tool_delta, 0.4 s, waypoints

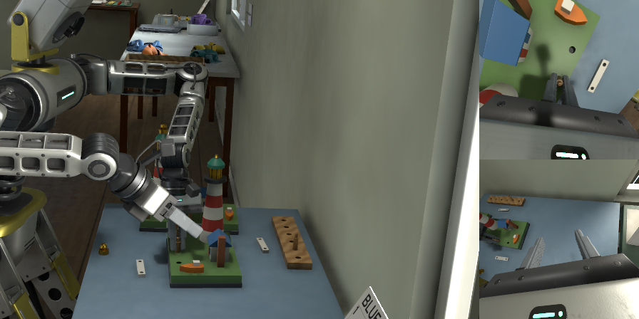R -65 474 1221, 68 64 36, 47 0 -88, 60. L -103 680 1607, 9 97 -25, -94 0 -33, 10. Base. Camera 728, 2 28 96, 100 -6 0

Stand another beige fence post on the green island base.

R500500501500500500500 L499500503500499500530 B500500500
